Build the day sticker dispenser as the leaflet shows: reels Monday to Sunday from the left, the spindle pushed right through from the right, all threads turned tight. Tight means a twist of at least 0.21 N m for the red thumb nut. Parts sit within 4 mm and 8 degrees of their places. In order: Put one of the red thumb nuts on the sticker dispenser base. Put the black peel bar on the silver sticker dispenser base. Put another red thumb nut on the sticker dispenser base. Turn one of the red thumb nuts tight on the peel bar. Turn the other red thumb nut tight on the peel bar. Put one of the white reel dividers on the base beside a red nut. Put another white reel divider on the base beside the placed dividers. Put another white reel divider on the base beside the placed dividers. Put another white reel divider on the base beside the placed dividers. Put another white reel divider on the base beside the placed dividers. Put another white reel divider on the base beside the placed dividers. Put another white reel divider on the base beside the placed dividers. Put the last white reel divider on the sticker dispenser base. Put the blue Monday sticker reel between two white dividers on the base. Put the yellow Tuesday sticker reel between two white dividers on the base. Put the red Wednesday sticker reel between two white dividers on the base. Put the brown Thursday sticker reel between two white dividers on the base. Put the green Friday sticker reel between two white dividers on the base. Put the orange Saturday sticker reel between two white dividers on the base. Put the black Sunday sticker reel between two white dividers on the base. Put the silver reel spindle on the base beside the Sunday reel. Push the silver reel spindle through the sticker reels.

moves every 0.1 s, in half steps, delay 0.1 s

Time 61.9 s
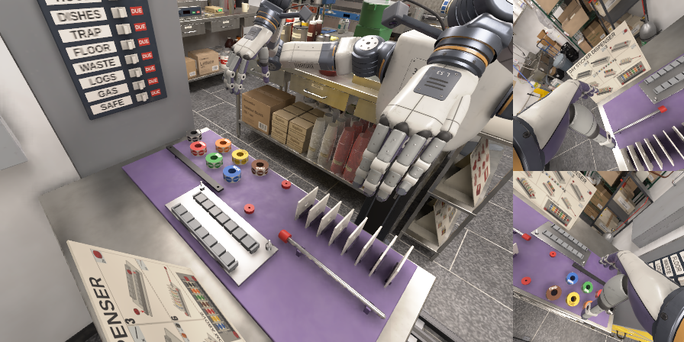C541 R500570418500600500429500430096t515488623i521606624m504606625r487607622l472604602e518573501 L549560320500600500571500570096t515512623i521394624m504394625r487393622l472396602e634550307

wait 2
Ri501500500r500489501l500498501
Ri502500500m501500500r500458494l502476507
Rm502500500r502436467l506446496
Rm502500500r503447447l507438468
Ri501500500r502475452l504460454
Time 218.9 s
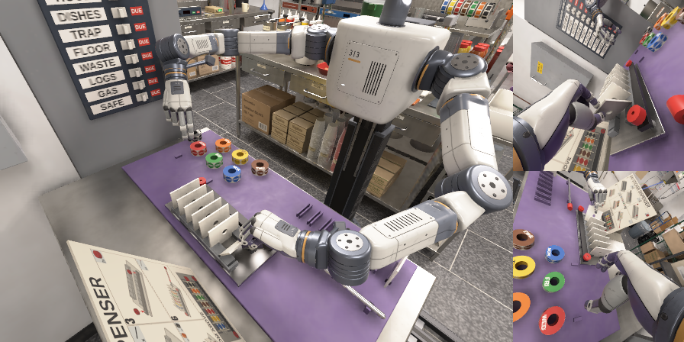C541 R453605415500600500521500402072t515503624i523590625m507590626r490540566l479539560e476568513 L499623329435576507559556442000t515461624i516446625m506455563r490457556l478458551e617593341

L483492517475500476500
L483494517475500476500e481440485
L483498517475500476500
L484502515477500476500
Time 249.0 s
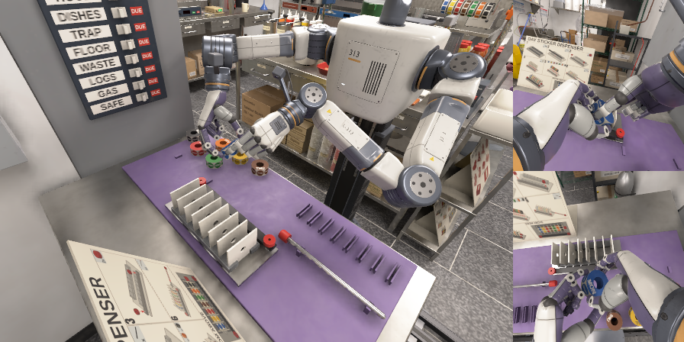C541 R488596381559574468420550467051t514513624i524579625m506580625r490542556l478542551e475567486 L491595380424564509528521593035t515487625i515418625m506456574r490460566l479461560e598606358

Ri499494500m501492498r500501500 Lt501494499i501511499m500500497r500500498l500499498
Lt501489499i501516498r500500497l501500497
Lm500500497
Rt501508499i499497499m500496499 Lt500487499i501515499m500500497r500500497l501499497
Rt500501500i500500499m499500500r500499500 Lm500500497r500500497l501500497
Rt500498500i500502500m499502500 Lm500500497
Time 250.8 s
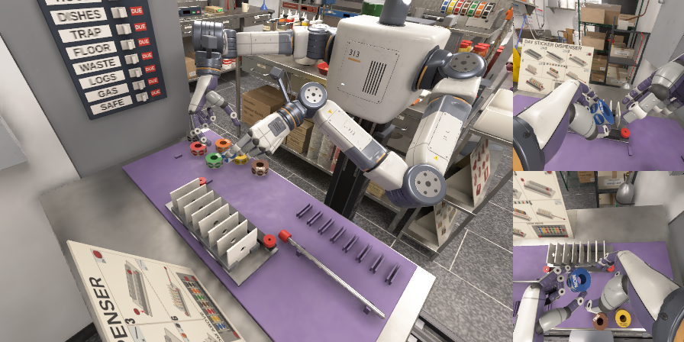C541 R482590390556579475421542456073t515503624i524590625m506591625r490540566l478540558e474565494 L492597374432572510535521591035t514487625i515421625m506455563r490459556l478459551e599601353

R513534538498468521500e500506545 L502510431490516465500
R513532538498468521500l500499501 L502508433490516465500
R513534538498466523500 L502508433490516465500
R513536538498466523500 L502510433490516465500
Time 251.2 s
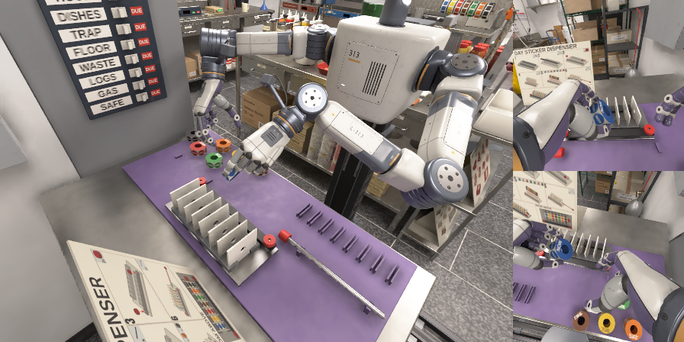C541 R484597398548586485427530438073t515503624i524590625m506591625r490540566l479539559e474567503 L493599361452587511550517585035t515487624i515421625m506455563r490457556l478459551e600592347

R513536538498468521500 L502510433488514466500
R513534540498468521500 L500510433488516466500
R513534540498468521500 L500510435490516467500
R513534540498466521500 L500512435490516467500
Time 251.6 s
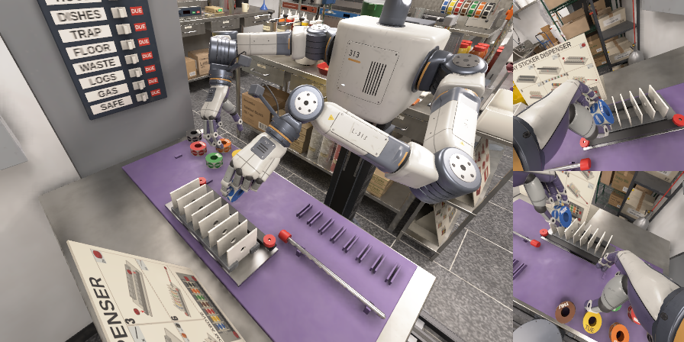C541 R486604406537593493439518423073t515503624i524590625m506591625r490540566l479539560e475569511 L494602347475596508562510578035t515487624i515421625m506455563r490457556l478459551e598584345

R513534538498466521500 L500516435488514468500
R513534538498468521500 L500524443489512472500
R513536540498468521500 L501534461492510479500
R513536540498468521500 L502534477496506487500
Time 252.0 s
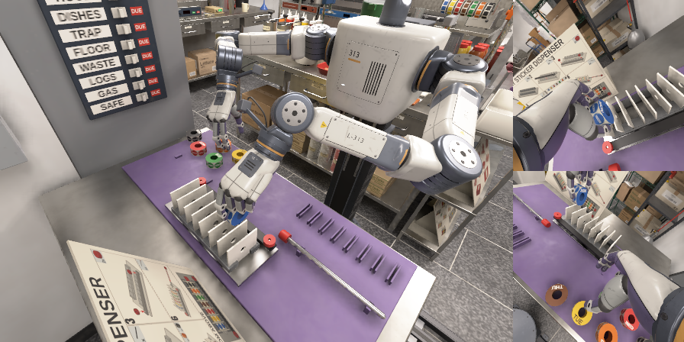C541 R488611414523597499457509410073t515503624i524590625m506591625r490540566l479539560e478571520 L494606335496600502570501571035t515487624i515421625m506455563r490457556l478459551e594579346

R514534542498468523500 L500522490
R515536540496468523500 L499510496
R515540540498468521500
R512548534499472516500
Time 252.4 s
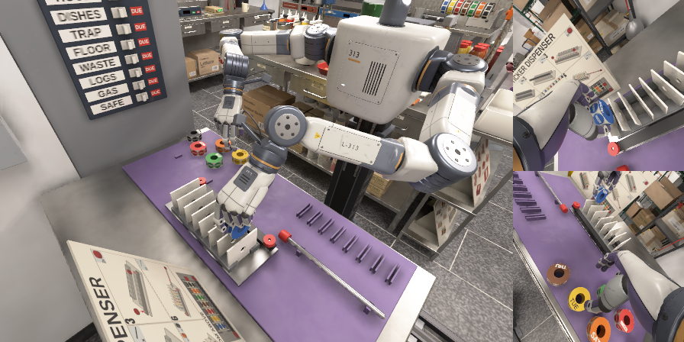C541 R490619422508600500477502403073t515503624i524590625m506591625r490540566l479539560e481571529 L495610333500600501572499570035t515487624i515421625m506455563r490457556l478459551e594579347

R509552525498480513500 Lt502487499i501514498
R505546515499488508500
R501526508499494504500
R500508502
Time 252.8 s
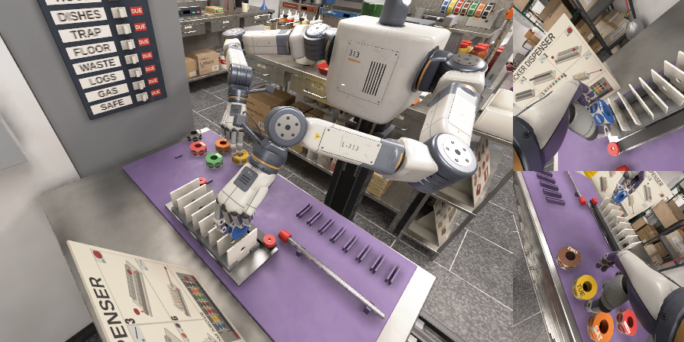C541 R492628426500600500489500401073t515503624i524590625m506591625r490540566l479539560e482573532 L495610333500600501572499570035t515488624i515421625m506455563r490457556l478459551e594579346

hold
hold
R502518500 L498502500500502498500
R504536501502500498500 L498504498498504498500
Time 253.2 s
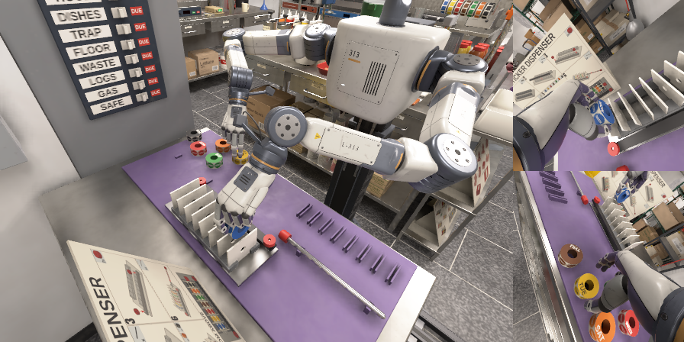C541 R492629426499600500490500401073t515503624i524590625m506591625r490540566l479539560e482573532 L495610333501600501572499570035t516488624i515421625m506455563r490457556l478459551e594579347

R502546502 L498506498
R500540500 L500506498
R500526500 L500508500
L500510500
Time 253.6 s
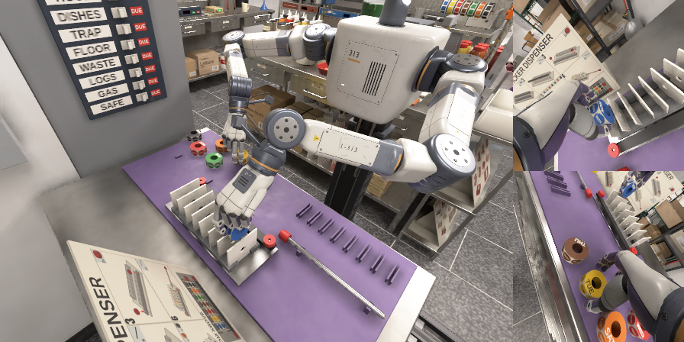C541 R492637427500600501490501401073t515503624i524590625m506591625r490540566l479539560e483576531 L494612332501600500573499569035t516488624i515421625m506455563r490457556l478459551e594580347

L500518500e502504500
Re498492500 L500526500e504504499
L500540500
L500554500
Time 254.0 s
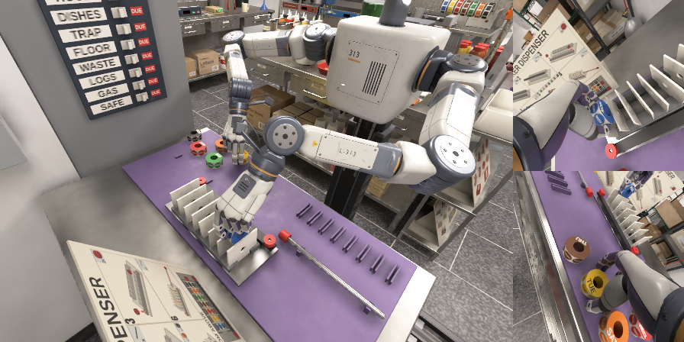C541 R492637427500600500490500401073t515503624i524590625m506591625r490540566l479539560e482575531 L494617332501600500573499569035t516488624i515421625m506455563r490457556l478459551e594581347

L502558500
L500552500t500486498
L500538500
L500524500
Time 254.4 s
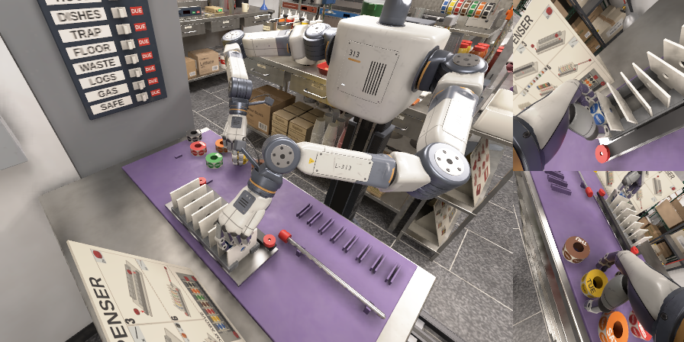C541 R492637427500600501490501401073t515503624i524590625m506591625r490540566l479539560e482575531 L494627332501600500573499569035t515487624i515421625m506455563r490457556l478459551e595586348

L500510502
L500504502
hold
L500500500
hold
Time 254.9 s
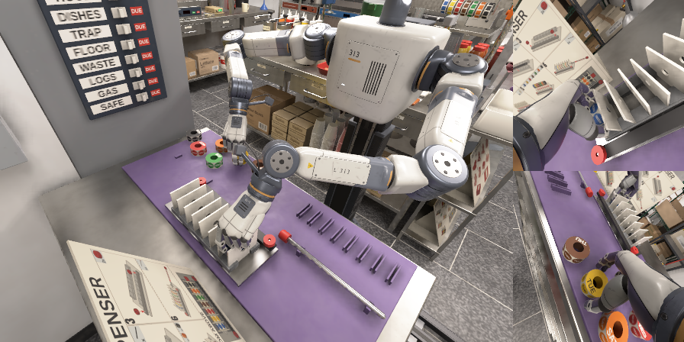C541 R492637427500600501490501401073t515503624i524590625m506591625r490540566l479539560e482575531 L494628332501600500573499569035t515487624i515421625m506455563r490457556l478459551e595587348

Rt500505500i500494500m500495500 Lt500493500i501507500
Lt501500500i500501500
Rt500505500i500494500m500495500 Lt500502500i500498500
Rt500505500i500494500m500495500 Lt500504500i500496500
Rt500505500i500495500m500495500 Lt500508500i500492500m500501503r500501502l500501501
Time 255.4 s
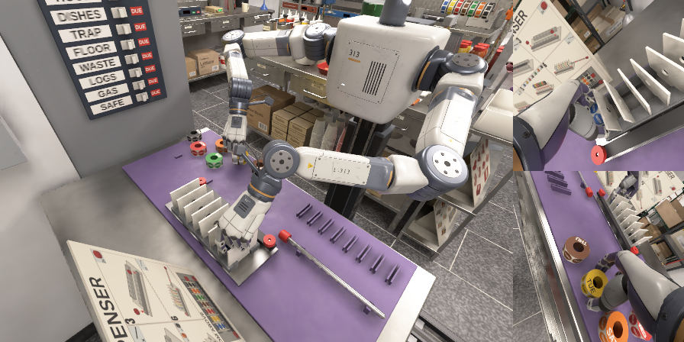C541 R492637427500600501490501401061t515508624i523583625m506585625r490540566l479539560e482575531 L494628332501600500573499569038t515490624i515418626m506455563r490457556l478459551e595587348

Ri500495500m500495500 Lt500506500i500492500m500500506r500503503l500501503
Rt500504500i500495500m500495500 Lt500503500i500495500m500500506r500502506l501502506
Rt500499500i500500501m500495500 Li500499500m500500506r500501504l500500504
Rt500501500m500499500 Lm500501505r500500503l500501503
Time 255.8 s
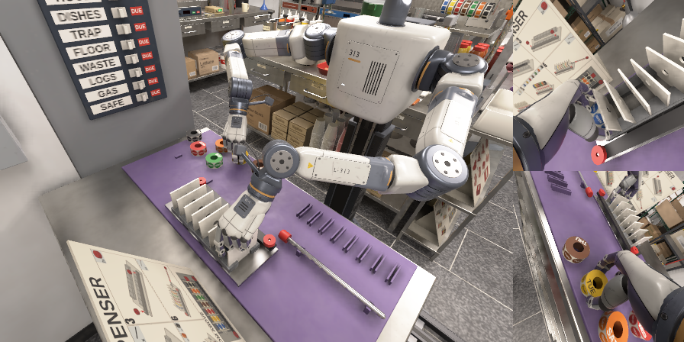C541 R492637427500600500490501401054t515511624i524579625m506580625r490540566l479539560e482575531 L494628332501600500573499569047t515495624i515411626m506456569r490460561l479460555e595587348

Rt500506500i500498500m500499500r500500499l500500499 Lm500501505r500499504l500500502
Rt500513499i500495499m500497499r500500497l501500497
Rt500515499i500493499m500494499 Lr500500502l501500502
R500482498r500500497l501501497 L500484500r500500502
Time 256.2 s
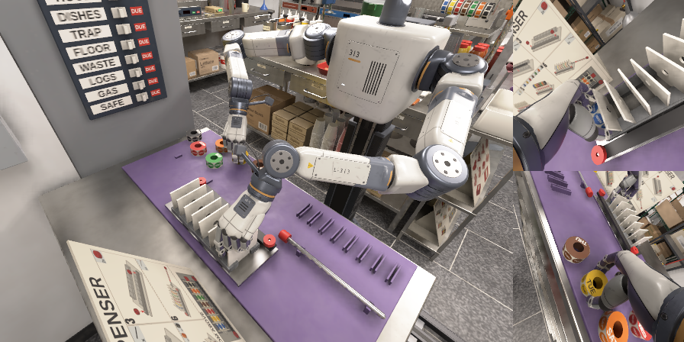C541 R492637427500600501490501401052t515513624i524579625m506580625r490540564l479539557e482575531 L494628332501600500573499569046t515495624i515412626m506457574r490459565l478461558e595587348

R499452496500502498500i499492499m500492498r500500497l501501497 L500454500r500501501l500500502
R496430487501510494500t501513498 L500426510503498504500r500501501
R493432473501522486500r500500497l500500498 L501416526504492513500l500500501
R489442459502530479500r500500497l500500498 L501432530505492515500e512484488
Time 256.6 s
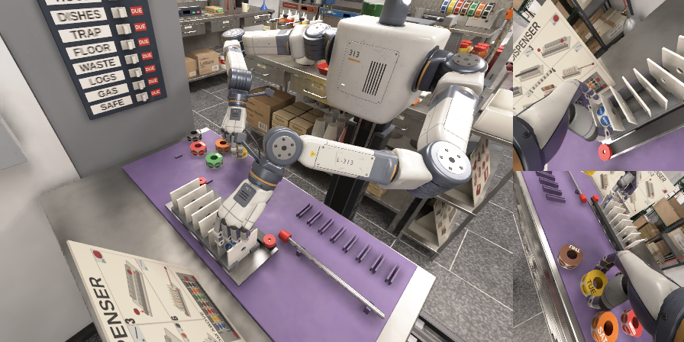C541 R491626424505600501483501401051t515512624i524578625m506579625r490540561l479540554e481573530 L494616335497600501571501570046t515495624i515412626m506457574r490460566l478461559e595583347

R486452456502534477500 L501466516504494509500
R485458454504534477500t501514499m500493499r500501497l500501498
R488462455504534479500
R488462455502534479500 L499494514503498508500
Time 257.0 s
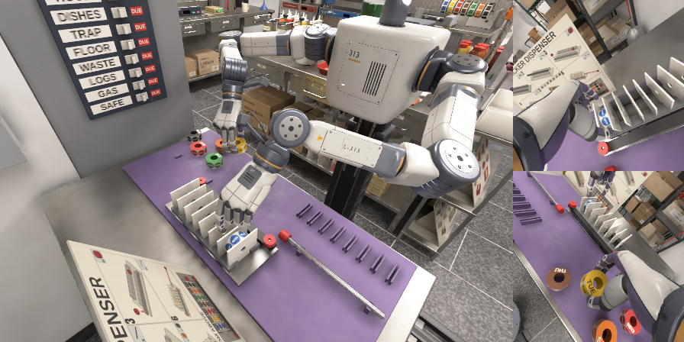C541 R489617415521598500461508408051t515512624i524578625m506579625r490541558l479540552e478573520 L494612337493600503569503572046t515495624i515412626m506457574r490460566l479461559e596582346

R489462459502534479500e488492457 L501484538506492519500
R487460460502534477500i499493499r500501499l500501499e489484459 L502478557509486529500
R487460460502534477500e490486457 L502476565512484532500
R486462458502534479500 L500476565512482534500
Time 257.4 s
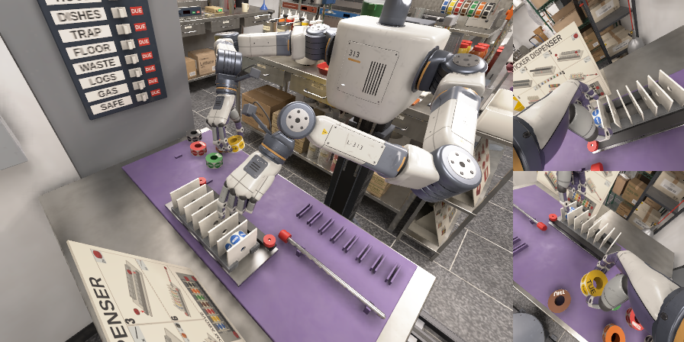C541 R487609407535594495443517420051t515512624i524578625m506579625r490541557l478541551e476571512 L494608346476597507562510577046t515495624i515412626m506457574r490460566l479461559e600587345

R488462457502534479500r499502499 L498478565512482534500
R488462457502534477500 L500478565512482534500
R489460459502532477500 L500476565512484532500
R489462459502532479500 L500478565510484533500
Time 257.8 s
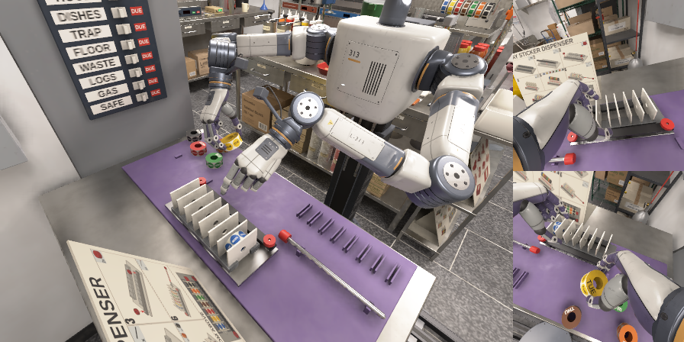C541 R485602398547587487429528435051t515512624i524578625m506579625r490543556l478542551e475569503 L493603359453588510549516585046t515495624i515412626m506457574r490460566l479461559e601594348

R486462458502534479500 L498478565510484533500
R487462460502534479500 L498480565512484532500e489534526
R489462459504534477500 L498478567512484534500e485534529
R494468458502532479500 L499482559510484531500
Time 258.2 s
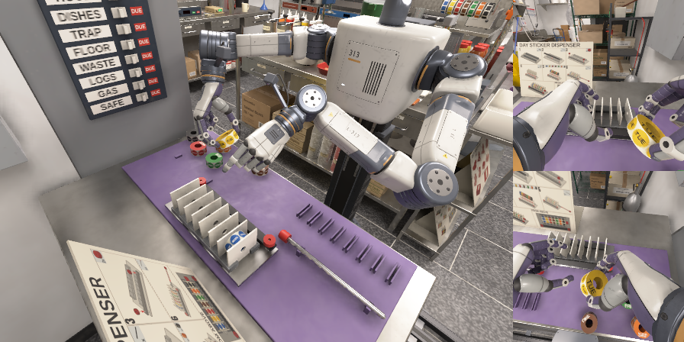C541 R483593389555580476421541454051t515512624i524578625m506579625r490543556l478542551e474566494 L491598373433573510535519592046t515495624i515412626m506457574r490460566l479461559e599601353

R504484457502530479500 L499486549509488525500
R515502461501524486500 L498490533505492515500
R527526471
R527532481
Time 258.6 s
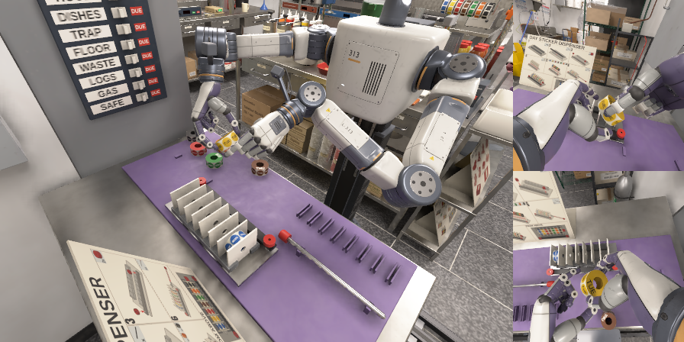C541 R486593381559574468420549467051t515512624i524578625m506579625r490543556l478542551e475567486 L491595380424564508527520594046t515495624i515412626m506457574r490460566l479461559e596606358

R517520491 L502500500500500500500
hold
L500500500
R500500502500500498500
Rt502514498
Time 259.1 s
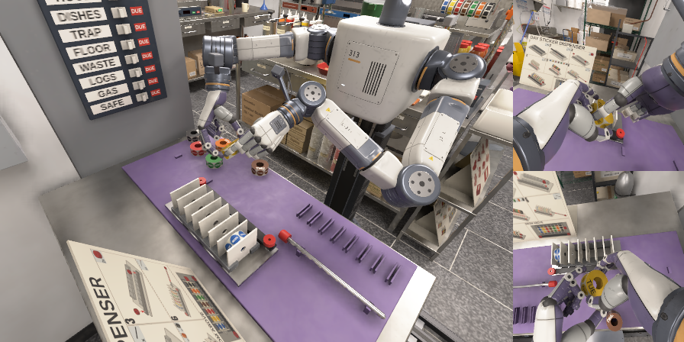C541 R488596380559574468419549467051t515512624i524578625m506579625r490543556l478542551e475568485 L491595380424564508526520594046t515495624i515412626m506457574r490460566l479461559e597606358

hold
Lt500495500i500504500
L502500502500502502500
L504502501498504502500
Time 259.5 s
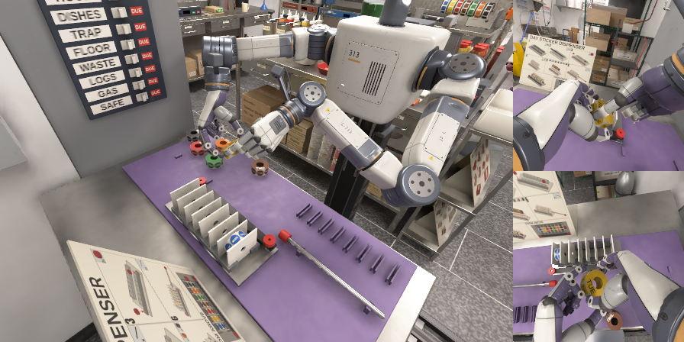C541 R488596380559574468420550467051t516513624i524578625m506579625r490543556l478542551e475568486 L491595380424564508527520594043t515493624i515414626m506457574r490460566l479461559e597606357

Lt500496500i500504500
Lt500496500i500504500
Lt500496500i500504500
Lt500497500i500499500
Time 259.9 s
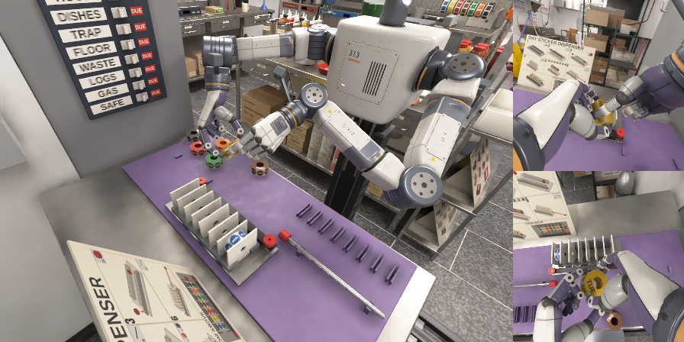C541 R488596380559574468420550467051t516512624i524578625m506579625r490543556l478542551e475568486 L491595380423564509528521594036t515488624i515418626m506457574r490460566l479461559e598606357

Lt500501500i500501500
Lt500495500i500506500m500500499r500500499l500500499
Lt501490499i501511499m500500497r500500497l500500497
Lt501487499i501513499l501500497
Lm500500497r500500497
Rt500507500i500497500m500496500 Lt500487498i501514498m500500497r500500497l501499498
Rt501500500i500499500m500499500 Lm500500497l501499498
